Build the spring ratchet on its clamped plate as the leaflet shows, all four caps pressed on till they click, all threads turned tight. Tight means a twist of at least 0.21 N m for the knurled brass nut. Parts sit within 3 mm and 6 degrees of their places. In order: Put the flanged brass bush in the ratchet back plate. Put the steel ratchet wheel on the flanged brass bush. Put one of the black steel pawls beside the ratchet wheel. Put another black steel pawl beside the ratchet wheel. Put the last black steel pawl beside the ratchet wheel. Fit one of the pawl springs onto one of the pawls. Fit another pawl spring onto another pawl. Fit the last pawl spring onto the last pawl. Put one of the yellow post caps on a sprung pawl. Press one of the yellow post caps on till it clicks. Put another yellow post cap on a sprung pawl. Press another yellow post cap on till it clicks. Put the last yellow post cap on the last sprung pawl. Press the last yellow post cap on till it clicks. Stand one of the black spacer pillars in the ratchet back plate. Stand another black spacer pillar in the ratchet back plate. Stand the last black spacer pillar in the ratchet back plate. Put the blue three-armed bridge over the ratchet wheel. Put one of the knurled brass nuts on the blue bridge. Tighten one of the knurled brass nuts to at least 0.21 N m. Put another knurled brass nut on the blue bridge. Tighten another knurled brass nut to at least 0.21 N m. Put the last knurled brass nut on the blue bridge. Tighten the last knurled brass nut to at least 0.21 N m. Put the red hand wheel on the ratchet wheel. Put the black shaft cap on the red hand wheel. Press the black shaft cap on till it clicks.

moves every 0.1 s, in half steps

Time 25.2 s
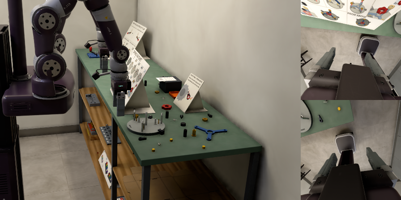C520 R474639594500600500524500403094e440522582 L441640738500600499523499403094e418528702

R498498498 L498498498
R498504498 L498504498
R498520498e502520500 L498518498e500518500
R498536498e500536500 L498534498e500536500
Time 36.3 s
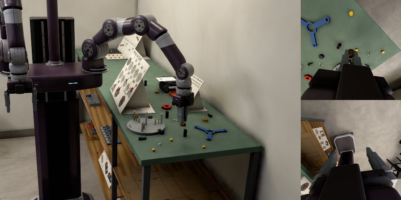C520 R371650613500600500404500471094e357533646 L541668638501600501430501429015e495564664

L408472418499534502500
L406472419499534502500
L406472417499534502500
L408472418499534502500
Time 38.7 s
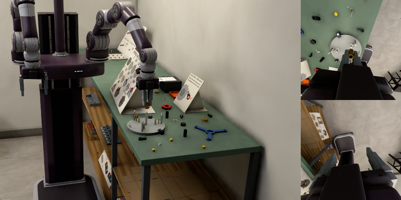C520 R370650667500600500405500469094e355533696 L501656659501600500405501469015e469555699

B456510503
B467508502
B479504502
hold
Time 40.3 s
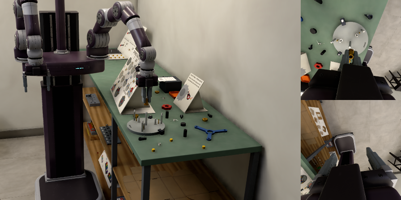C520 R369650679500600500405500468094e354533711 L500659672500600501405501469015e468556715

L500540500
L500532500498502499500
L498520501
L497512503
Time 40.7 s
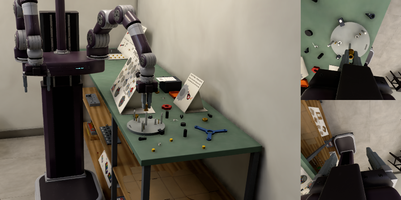C520 R369650679500600500405500468094e354533711 L501666672500600500405500470015e470560713

L498506501
hold
hold
hold
hold
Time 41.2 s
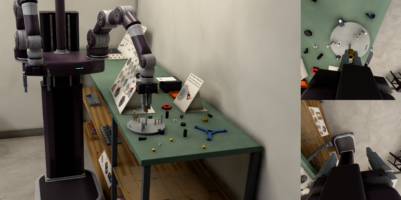C520 R369650679500600500405500468094e354533711 L501666672500600500405500470015e470561713

hold
hold
L499498504
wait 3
L502500507
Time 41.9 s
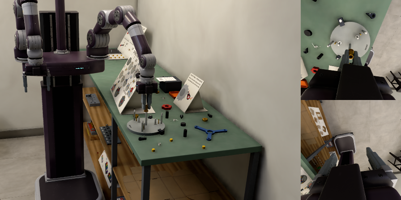C520 R369650679500600500405500468094e354533711 L501666672500600500405500470015e470560713

L503502509
L502502509
hold
L499504502
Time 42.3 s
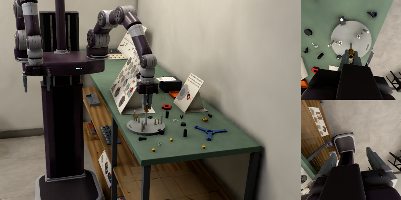C520 R369650679500600500405500468094e354533711 L501667673500600500405500470015e471561713

L498510499
L498520501
L498530501500500500500
L499542502
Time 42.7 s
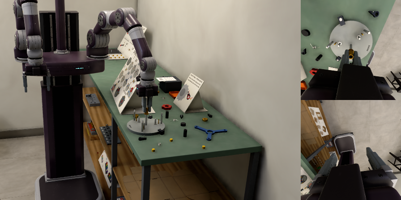C520 R369650679500600500405500468094e354533711 L501672673500600500405500470015e472564712

L499550502
L499550502
L498546501
L498534501
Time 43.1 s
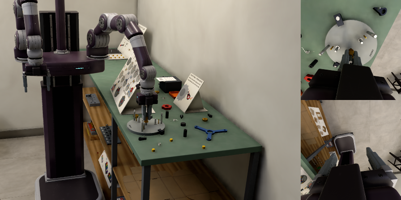C520 R369650679500600500405500468094e354533711 L501682673500600500405500470015e474571709

L498522501
hold
L499500502
hold
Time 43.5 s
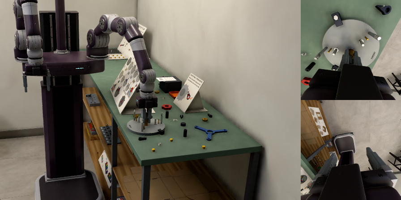C520 R369650679500600500405500468094e354533711 L501685673500600500405500470015e474573709

hold
L498498501500500500510
L498498501500500500507
L499492502
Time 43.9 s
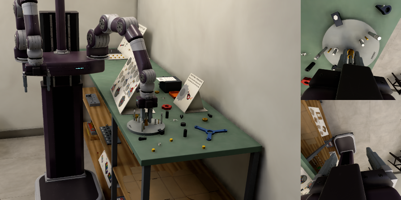C520 R369650679500600500405500468094e354533711 L501685673500600500405500470024e474573709

L499464502
L499428502
L500394508
L507378519500500500522
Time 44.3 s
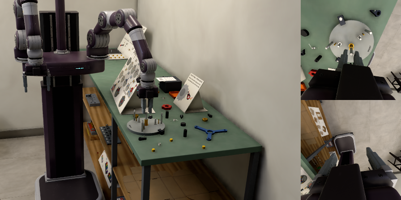C520 R369650679500600500405500468094e354533711 L502669674500600500405500470027e472564712

L521384548
L536400576502502501500
L545420599
L551438609502502501500
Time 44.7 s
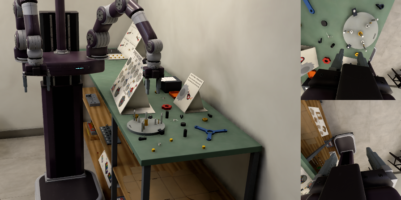C520 R369650679500600500405500468094e354533711 L509650690500600499404500471044e471548725

L553446616502502501500
L552450620502502501500
L547456623502502501500
L543464628502502499500
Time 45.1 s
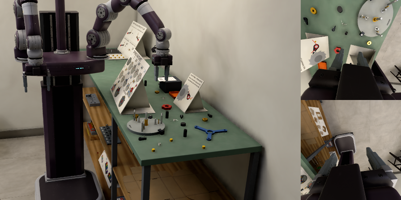C520 R369650679500600500405500468094e354533711 L518642710500600499404499473044e472541740

L536474632502502499500
L528482636502504499500
L521492638
L517502639504502501500
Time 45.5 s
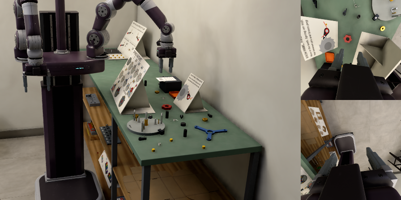C520 R369650679500600500405500468094e354533711 L525638741500600499403500475044e473537754

L510510639504502501500
L507516638
L503520637502504499500
L500524638
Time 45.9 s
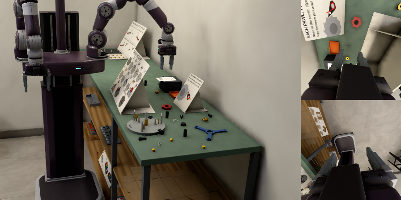C520 R369650679500600500405500468094e354533711 L527641765500600499403499477044e475537766

L498526637
L498526637502502501500
L500524638502504499500
L498524637
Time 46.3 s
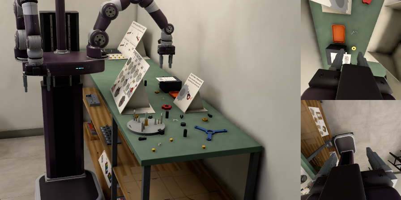C520 R369650679500600500405500468094e354533711 L527648796500600499402500479044e478541779

L498524637504502499500
L498524637504502501500
L499526635502504501500
L499526635
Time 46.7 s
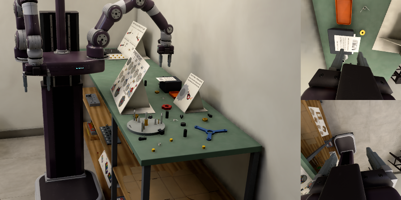C520 R369650679500600500405500468094e354533711 L527653824499600499402499481044e481549794

L499526635502502499500
L500530634504502499500
L499548621
L497568599502502499500
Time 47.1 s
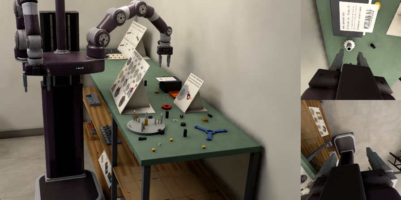C520 R369650679500600500405500468094e354533711 L528659847500600499402499482044e484562810

L499578560
L497572522
L499550502
L499528498
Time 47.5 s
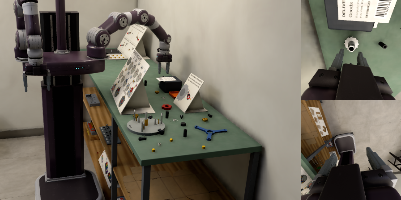C520 R369650679500600500405500468094e354533711 L527674854500600500401500483044e486575816

hold
L498502499
hold
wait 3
L499498496
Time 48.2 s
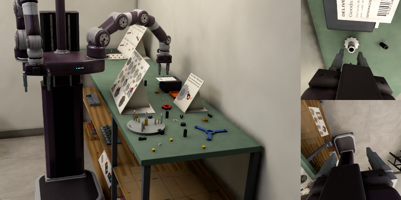C520 R369650679500600500405500468094e354533711 L527675854500600500401500483044e486576816

hold
L499498496
hold
hold
hold
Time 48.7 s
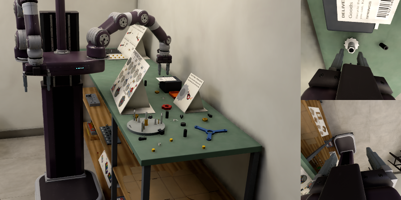C520 R369650679500600500405500468094e354533711 L527675854500600500401500483044e486576816

L498522493500502500500
L498546487499504502500
L497554489499504502500
L499542496
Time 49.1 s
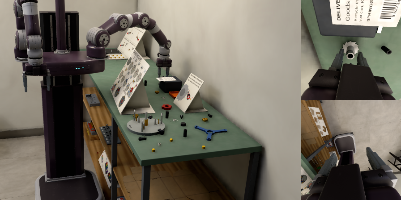C520 R369650679500600500405500468094e354533711 L527683852499600500401499485044e488581816

L499522498
L499506498501500498479
hold
hold
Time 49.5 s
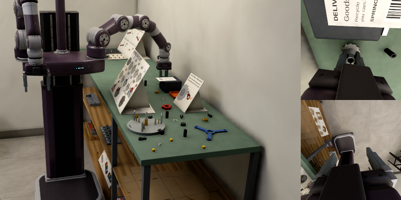C520 R369650679500600500405500468094e354533711 L527686852500600500401500485027e488583817

hold
L498492499500500500493
L498464499
L499428498
L498394491502498501500
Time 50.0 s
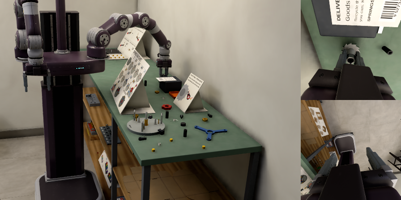C520 R369650679500600500405500468094e354533711 L528680852500600500401500485028e487578816

L495374482502496501500
L495370467502492501500
L493376448502488501500
L491392424502482501500
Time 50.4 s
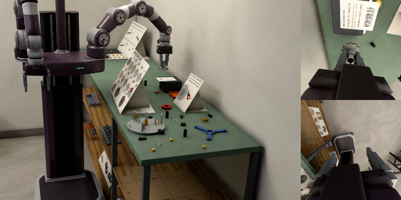C520 R369650679500600500405500468094e354533711 L527655846500600502402500480028e482559808

L489410405502478501500
L488434388503474503500
L487454377503470503500
L485474370503468503500
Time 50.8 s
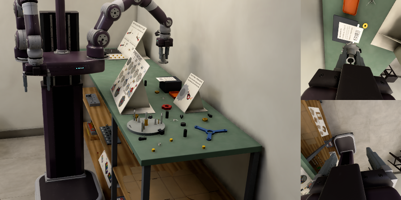C520 R369650679500600500405500468094e354533711 L525641825498600505407500462028e477544793

L485486368503468503500
L485494370503468503500
L483496368501468502500
L483498368501468502500
